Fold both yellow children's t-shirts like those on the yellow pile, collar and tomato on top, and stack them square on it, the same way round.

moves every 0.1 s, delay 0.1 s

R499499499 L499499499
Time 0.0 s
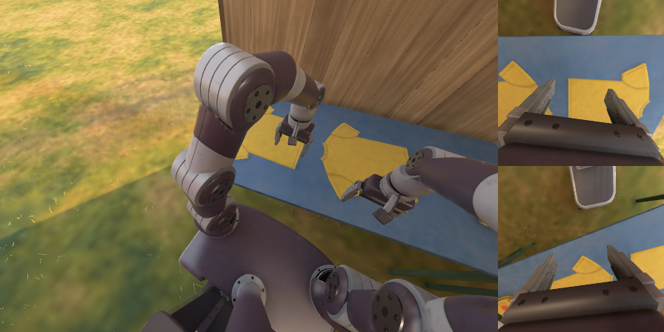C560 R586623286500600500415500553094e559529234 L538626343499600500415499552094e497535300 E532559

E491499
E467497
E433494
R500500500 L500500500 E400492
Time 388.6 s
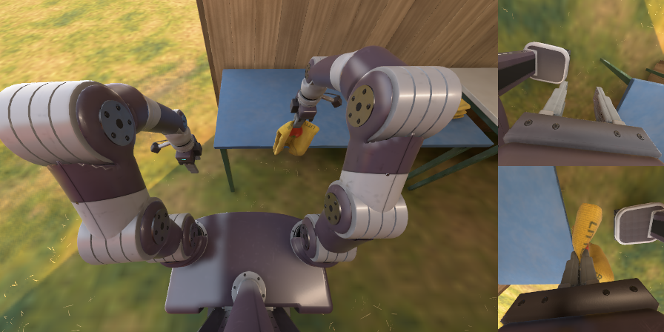C561 R548620364500599516501516401007e549536292 L448641330500600499497501600050e453535281 E500560

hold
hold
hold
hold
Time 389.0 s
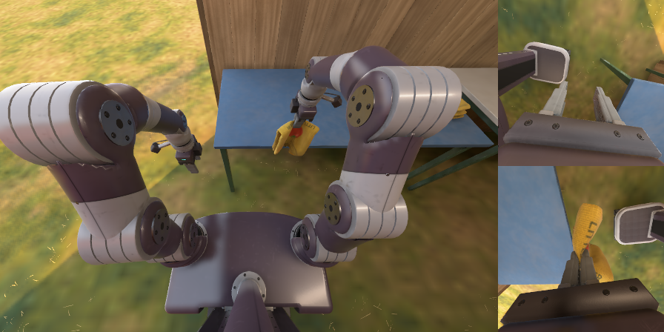C561 R548620364500599516501516401007e549536292 L448641330500600499497501600050e453535281 E500560

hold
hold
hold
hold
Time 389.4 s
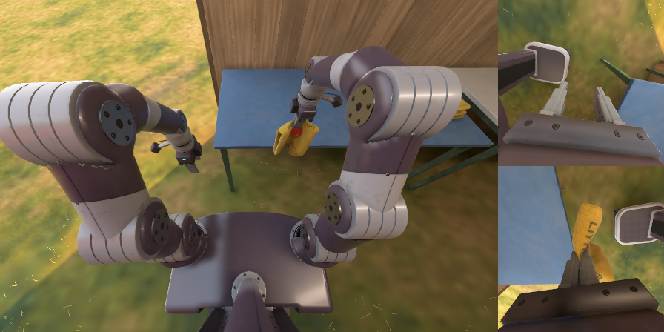C561 R548620364500599516501516401007e549536292 L448641330500600499497501600050e453535281 E500560

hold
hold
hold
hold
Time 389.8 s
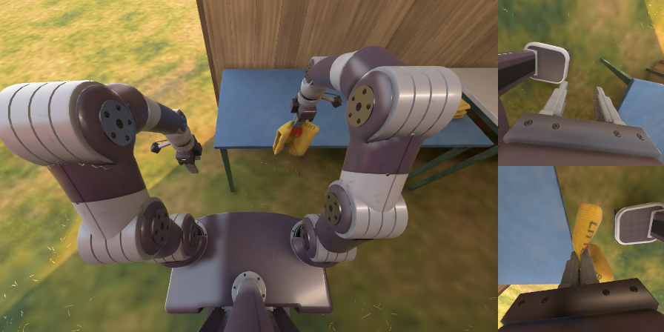C561 R548620364500599516501516401007e549536292 L448641330500600499497501600050e453535281 E500560

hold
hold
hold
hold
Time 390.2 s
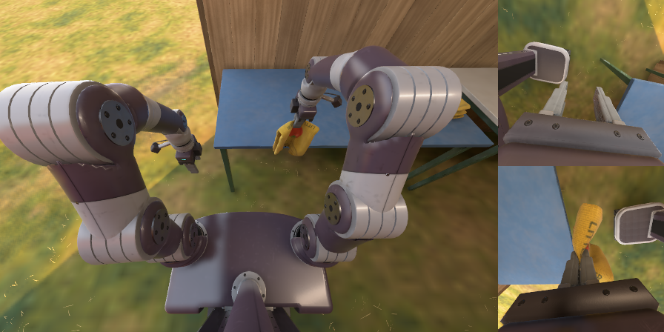C561 R548620364500599516501516401007e549536292 L448641330500600499497501600050e453535281 E500560

R500499498500508501500
R500499498500515502500
R500499499499519503500
R500499499499520503500
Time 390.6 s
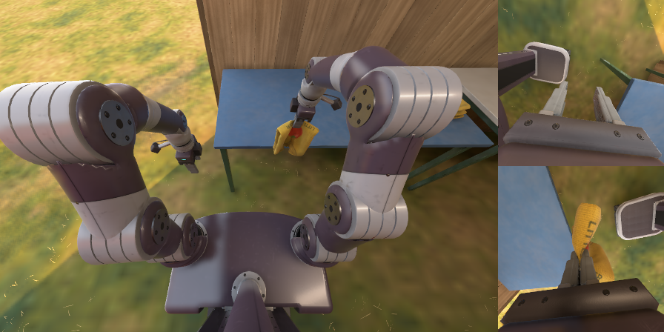C561 R548620364500599515483515403007e549537292 L448641330500600499497501600050e453535281 E500560

R500499499500522503500
R500499499500523504500
R500499499500524504500
R500499499500525504500
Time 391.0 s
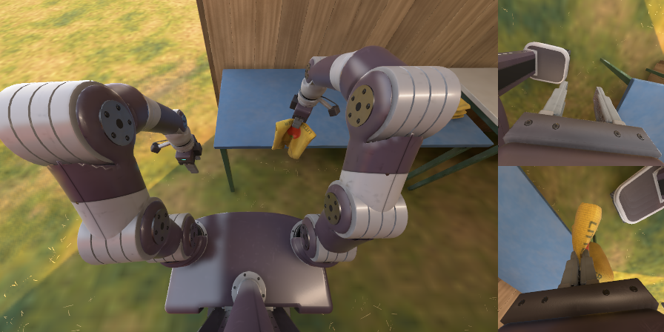C561 R548620364500599515450513414007e549537292 L448641330500600499497501600050e453535281 E500560

R500499498500527504500
R500499498500528504500
R500499499500529504500
R500499499500529505500
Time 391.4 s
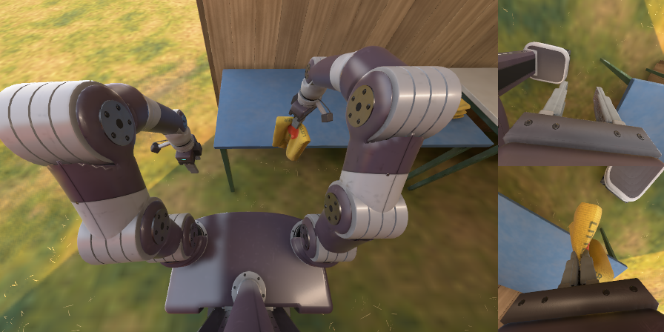C561 R548620364500599515419509442007e548537292 L448641330500600499497501600050e453535281 E500560

R500499499500529505500
R500499499500530504500
R500499499500531504500
R500499498500531505500
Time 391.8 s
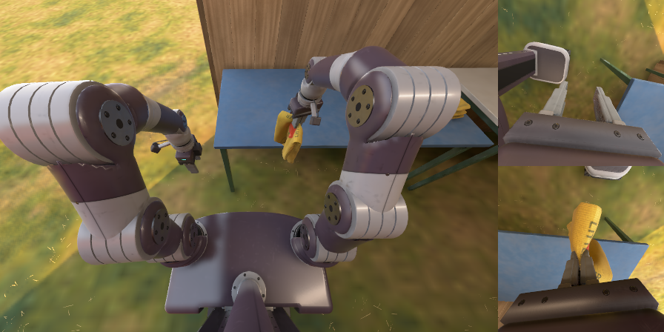C561 R548620364500599515401502489007e548537292 L448641330500600499497501600050e453535281 E500560

R500498498500531505500
R500498499500531505500
R500499499500530505500
R500499499500530505500
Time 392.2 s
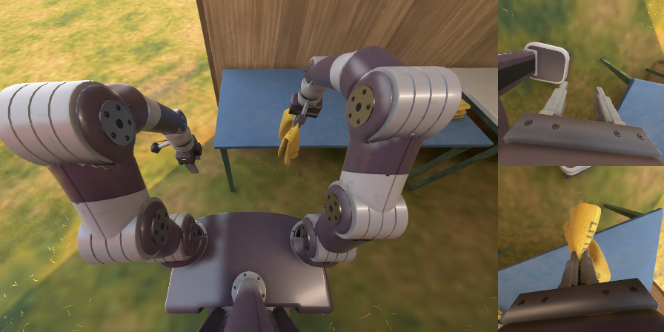C561 R548620364500599515404495529007e549537292 L448641330500600499497501600050e453535281 E500560

R500499499500530505500
R500499499500530504500
R501499499500529504500
R500499498500528504500
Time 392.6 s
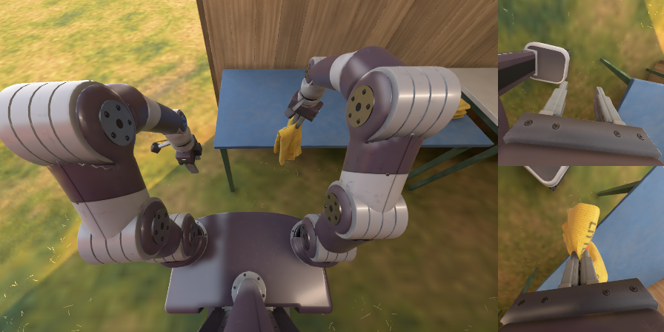C561 R548620364500599515427489567007e549537292 L448641330500600499497501600050e453535281 E500560

R500499498500527504500
R500499499500526504500
R500498499500525504500
R500498499500524504500
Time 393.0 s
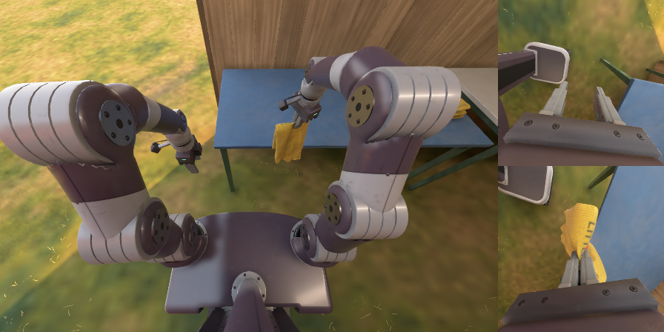C561 R548620364500599515459486590007e549537292 L448641330500600499497501600050e453535281 E500560

R500499499500523504500
R500499499500521503500
R500499499500519503500
R500499499500517502500
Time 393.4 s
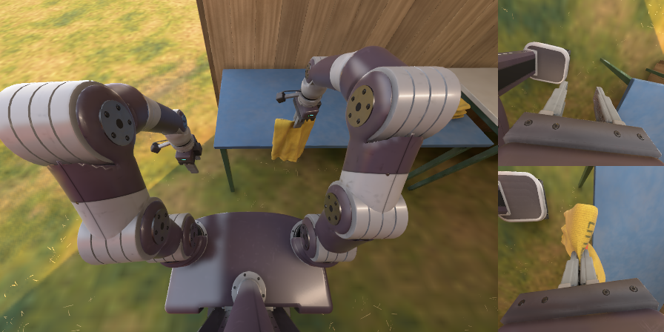C561 R548620364499599515490485598007e549537292 L448641330500600499497501600050e453535281 E500560

R500499498500510501500
hold
R500499499
hold
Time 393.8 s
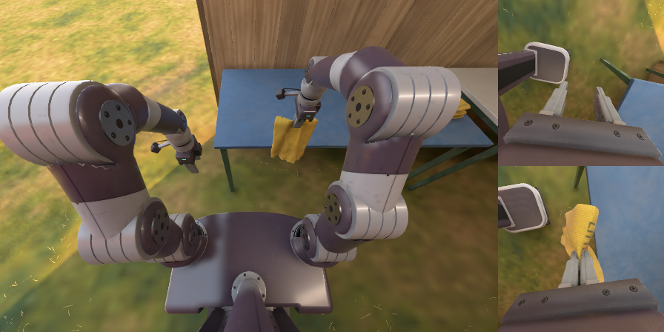C561 R548620364500599515499485599007e549537292 L448641330500600499497501600050e453535281 E500560

hold
hold
hold
hold
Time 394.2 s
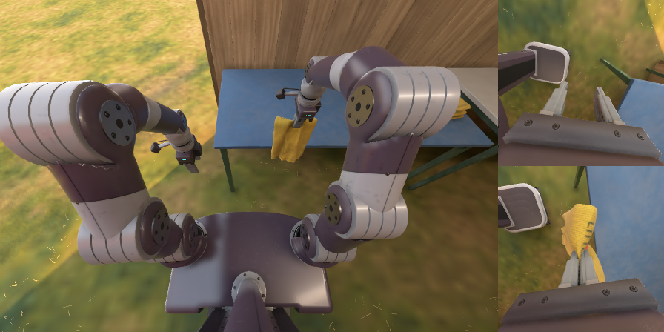C561 R548620364500599515499485599007e549537292 L448641330500600499497501600050e453535281 E500560

R500499499500501500500
hold
hold
hold
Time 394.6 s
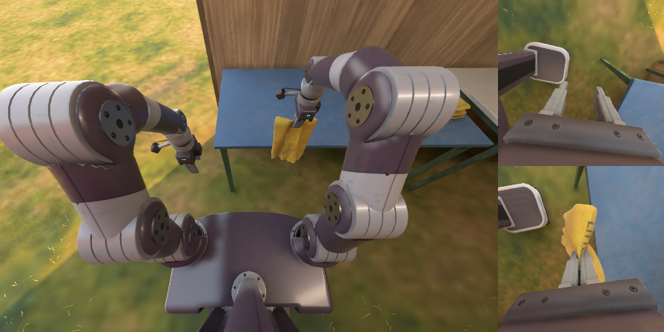C561 R548620364500599515499485599007e548537292 L448641330500600499497501600050e453535281 E500560

hold
hold
hold
hold
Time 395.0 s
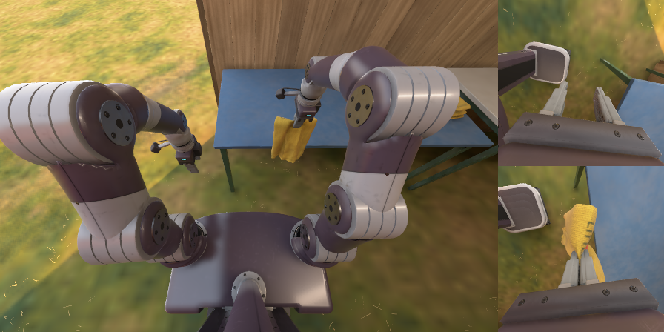C561 R548620364500599515499485599007e548537292 L448641330500600499497501600050e453535281 E500560

hold
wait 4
R500496498 L500496499
R500489498e500490499 L500489499e500491499
R500481499e500481500 L500481499e500482500
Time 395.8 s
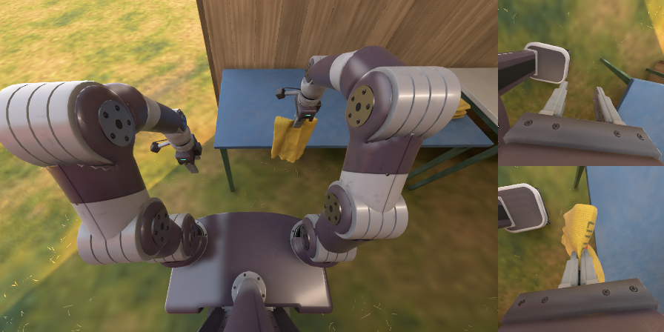C561 R548619364500599515499485599007e548536291 L448641329500600499497501600050e453535281 E500560

R500475499e500477500 L500476499e500477500
R500473499e500478499 L500474499e500477498
R501475499e500478499 L500476499e500478499
R501477498e500478499 L500477498e500478500
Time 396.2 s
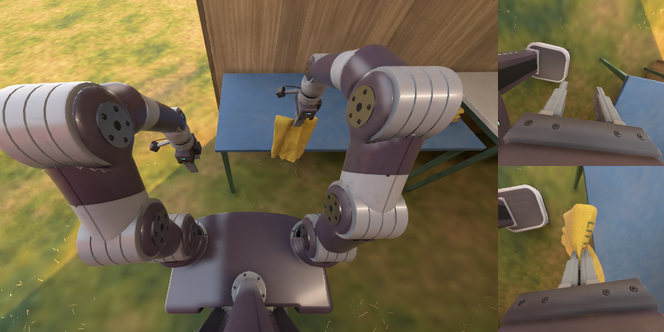C561 R548618364500599515499485599007e549536291 L448640330500600499497501600050e453535280 E500560

R500478499e500478500 L500478499e500478500
R500481499e500479501 L500481499e500479503
R500489498e500484502 L500489499e500485505
hold
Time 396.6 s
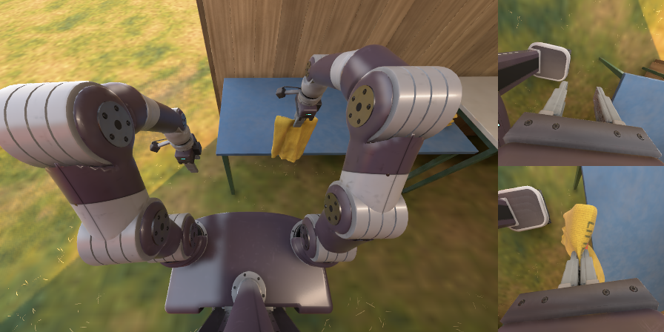C561 R548620364500599515499485599007e549537292 L448642330500600499497501600050e453535281 E500560

hold
hold
R500498499
hold
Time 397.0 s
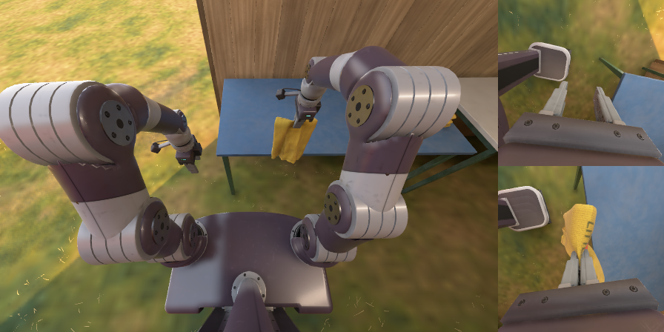C561 R548620364500599515499485599007e549537292 L448642330500600499497501600050e453535281 E500560

hold
hold
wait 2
B501497500
B501493500
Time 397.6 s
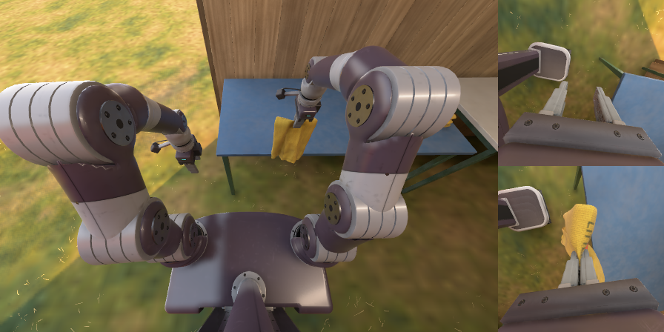C561 R548620364500599515499485599007e549537292 L448642330500600499497501600050e453535282 E500560

B502489501
B503485501
B504481501
B504477501
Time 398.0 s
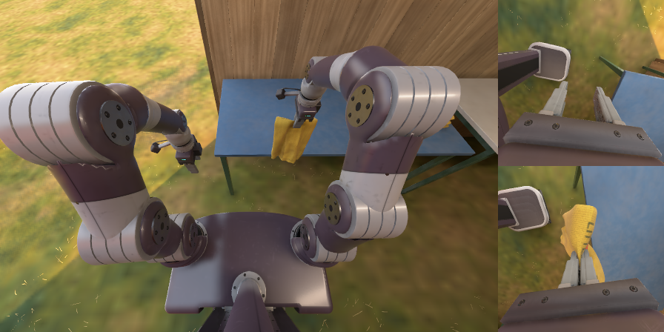C561 R548620364500599515499485599007e549537292 L449642330500600499497501600050e453535282 E500560

B505473502
B506469502
B507466502
B507462502
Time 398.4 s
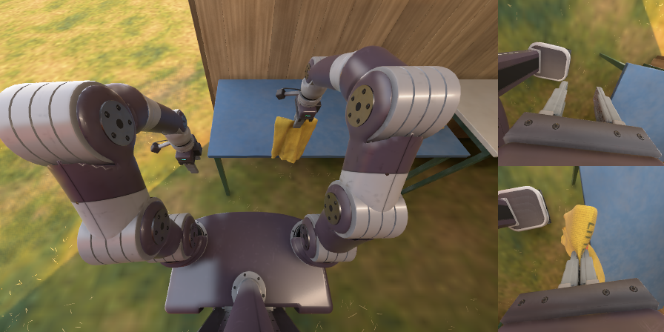C561 R548620364500599515499485599007e551537292 L449642330500600499497501600050e455535282 E500560

B508458502
B508455503
B509452503
B510449503
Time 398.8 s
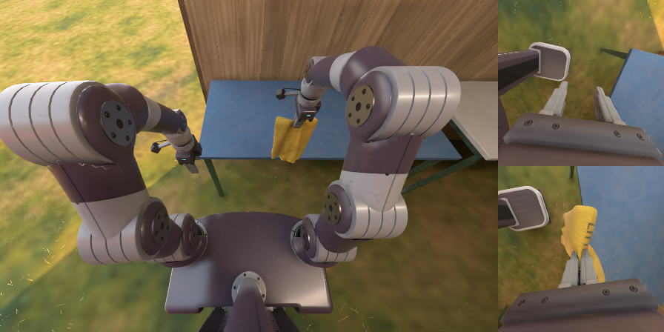C561 R548620364500599515499485599007e552537292 L449642330500600499497501600050e456535282 E500560

B511446503
B511443503
B511440503
B512438504
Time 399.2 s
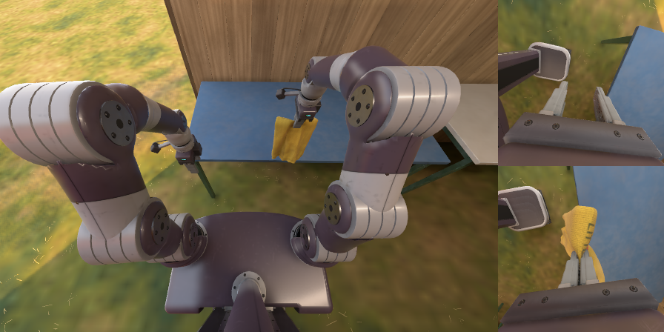C561 R548620364500599515499485599007e552537292 L449642330500600499497501600050e457535282 E500560

B513436504
B513433504
B513432504
R501499499 B513430504
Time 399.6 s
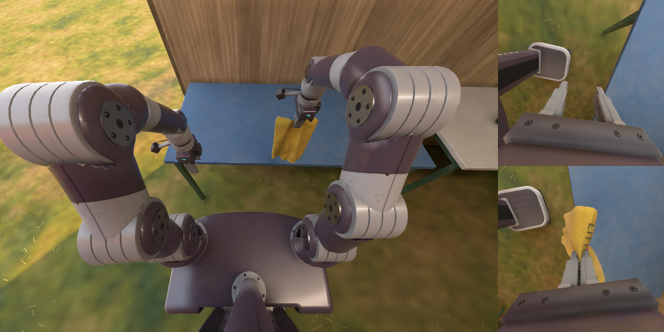C561 R548620364500599515499485599007e553537293 L449642330500600499497501600050e457535282 E500560

B514429504
B514428504
B514427504
B514426504
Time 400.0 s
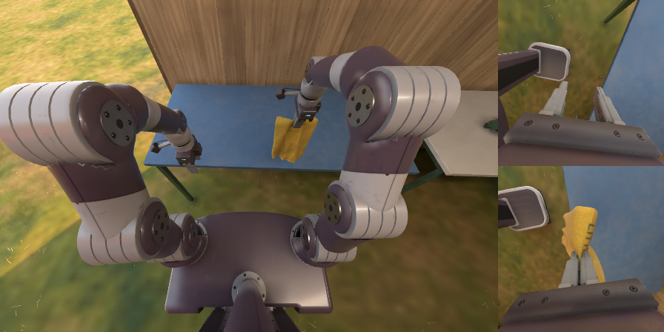C561 R548620364500599515499485599007e553537293 L448642330500600499497501600050e457535282 E500560

B514426505
B514426505
B514426504
B515426504
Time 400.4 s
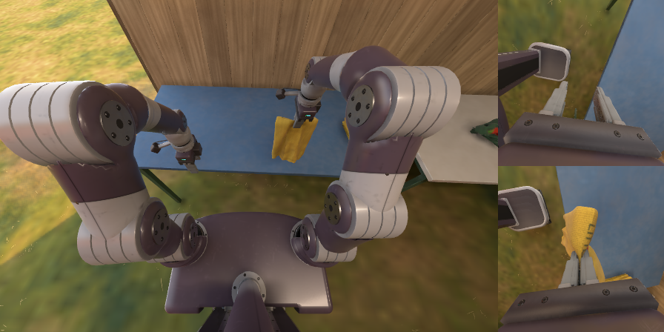C561 R548620364500599515499485599007e552537293 L448642330500600499497501600050e457535282 E500560

B515426504
B514427504
B513428504
B514429504
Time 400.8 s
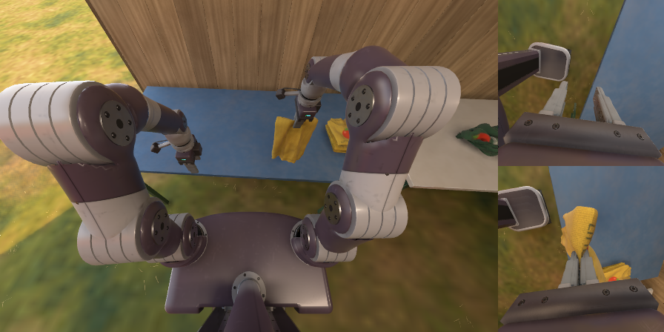C561 R548620364500599515499485599007e552537292 L448642329500600499497501600050e456535282 E500560

B514430504
B513432504
B512434504
B512436504
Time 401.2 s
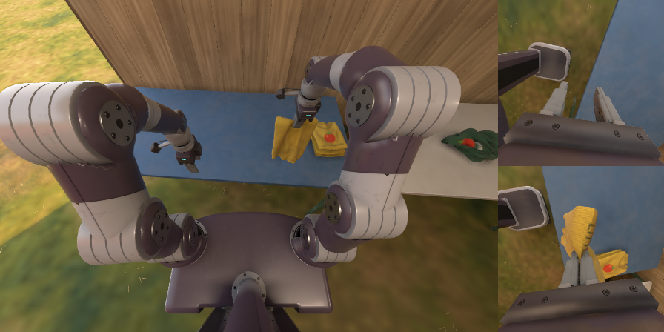C561 R548620364500599515499485599007e552537292 L448642329500600499497501600050e456535282 E500560

B512438504
B512441504
B511443503
B510446503
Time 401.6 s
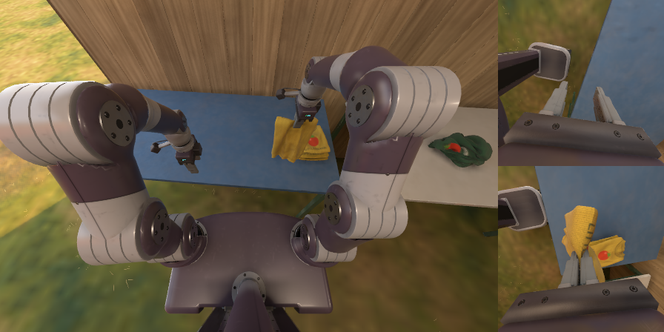C561 R548620364500599515499485599007e551537292 L448641330500600499497501600050e455535282 E500560

B510449503
B509452503
B509455503
B508459502
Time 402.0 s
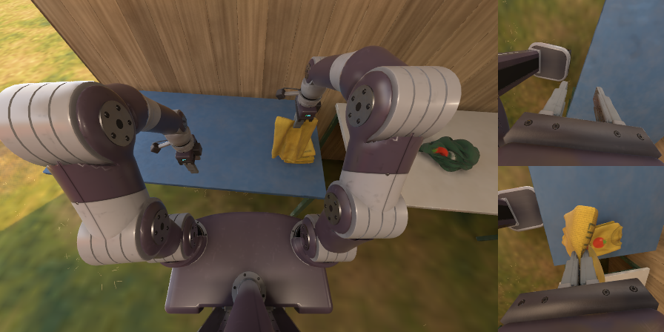C561 R548620364500599515499485599007e550537292 L448641329500600499497501600050e455535282 E500560

B507463502
B506466502
B506469502
B505473501
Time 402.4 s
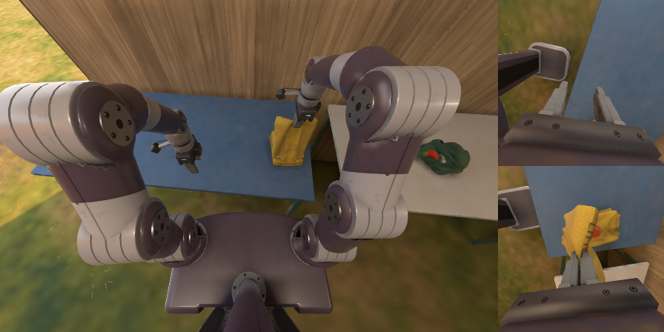C561 R548620364500599515499485599007e550537292 L448641329500600499497501600050e454535281 E500560

B504478501
B504482501
B503485501
B502489501
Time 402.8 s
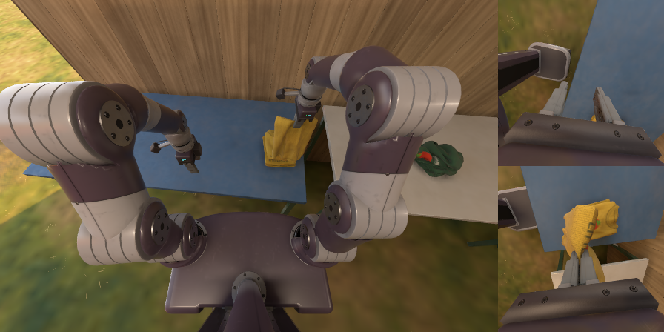C561 R548620364500599515499485599007e548537292 L448641329500600499497501600050e452535281 E500560

B501494501
hold
hold
hold
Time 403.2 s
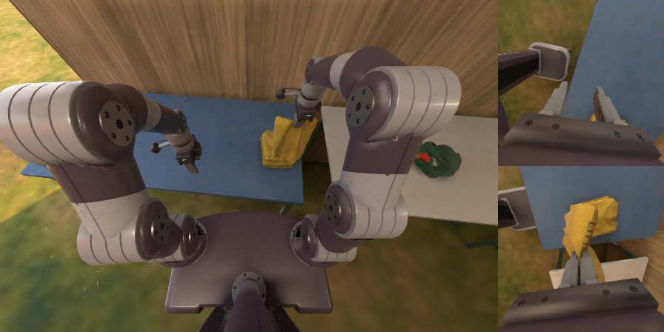C561 R548620364500599515499485599007e548537292 L448641329500600499497501600050e452535281 E500560

hold
hold
hold
hold
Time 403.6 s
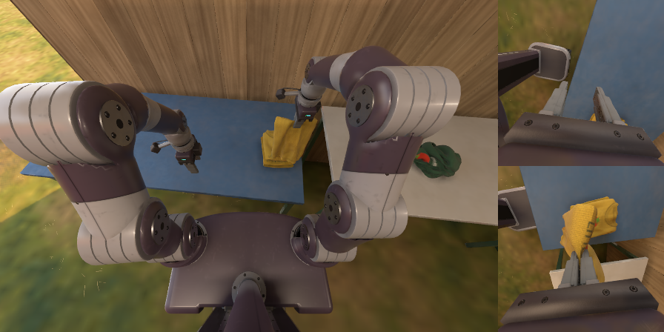C561 R548620364500599515499485599007e548537292 L448642330500600499497501600050e453535281 E500560

hold
hold
hold
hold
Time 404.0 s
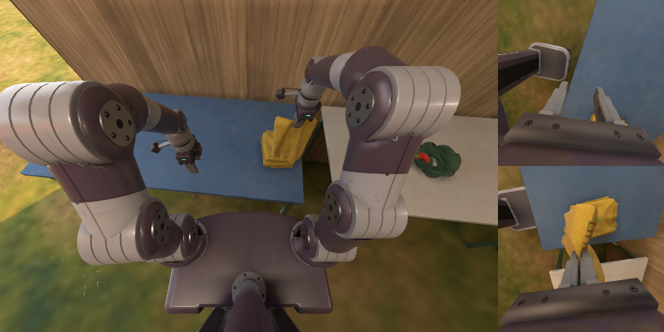C561 R548620364500599515499485599007e549537292 L448642330500600499497501600050e453535281 E500560

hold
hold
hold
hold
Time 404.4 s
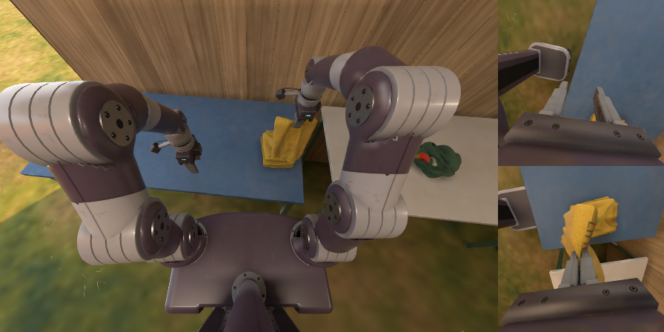C561 R548620364500599515499485599007e548537292 L448642330500600499497501600050e453535281 E500560

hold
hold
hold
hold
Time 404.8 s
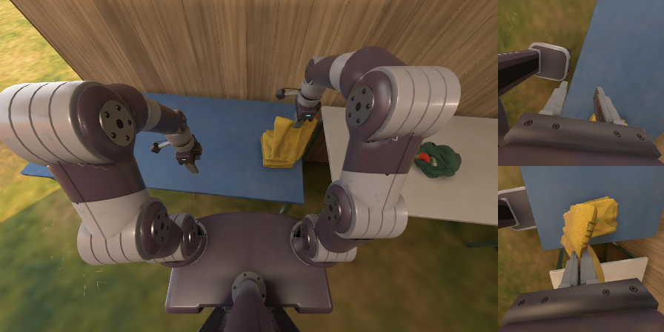C561 R548620364500599515499485599007e548537292 L448642330500600499497501600050e453535281 E500560

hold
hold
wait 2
R499499504501500500500
R497499509
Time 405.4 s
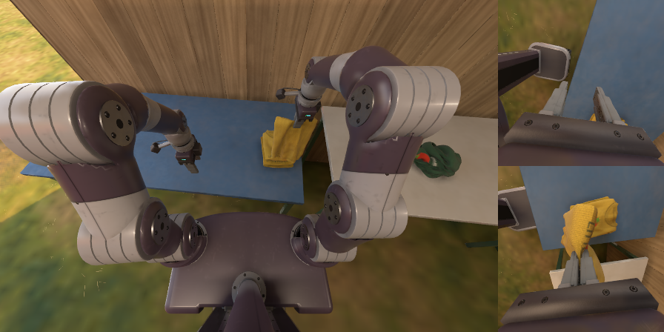C561 R548620365500599516499484599007e548537292 L448641330500600499497501600050e453535281 E500560

R496500512502500500500
R496500514
R496500516503500500500
R495500518503500501500
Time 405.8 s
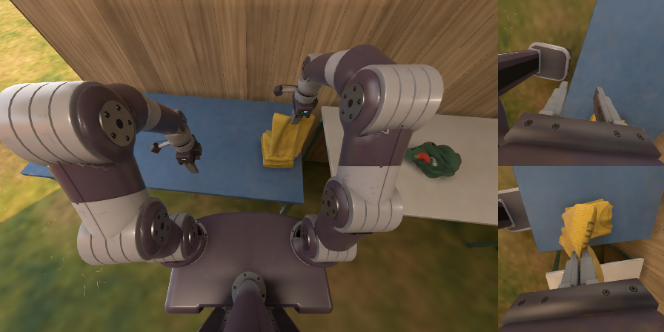C561 R546620372500598518499482598007e548539297 L448642330500600499497501600050e453535281 E500560

R495501518503500501500
R496502519503500500500
R496502520504500500500
R496502521504500500500
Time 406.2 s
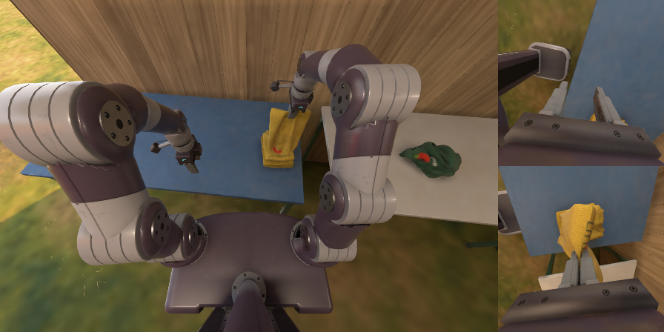C561 R544621380499598522499478598007e547542303 L448642329500600499497501600050e453535281 E500560

R496503522504500500500
R497503523504500501500
R497503523504500501500
R498503523504500500500
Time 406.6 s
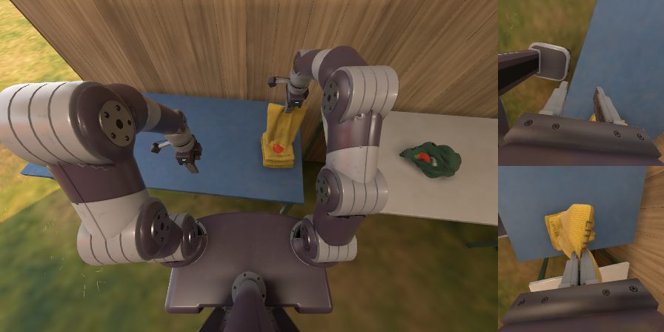C561 R542623391499596526499474596007e546547310 L448642329500600499497501600050e453535281 E500560

R498504523504500500500
R498505522504500500500
R499505522505500500500
R499505522505500500500
